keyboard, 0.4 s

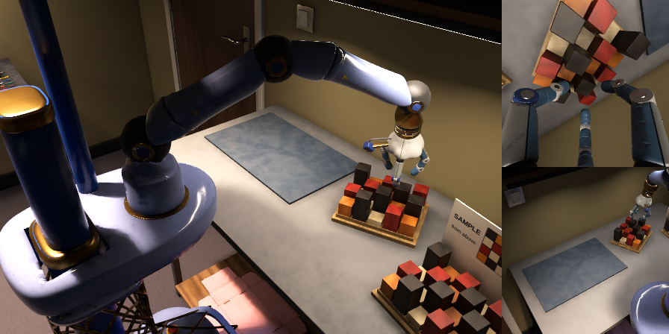R 380 658 916, 12 97 21, 45 -24 86, 55, tips 0 -35 146, 31 18 146, -31 18 147. Base. Camera 817, -1 57 82, 100 2 0

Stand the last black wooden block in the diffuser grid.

> a65 r51 s26 x1
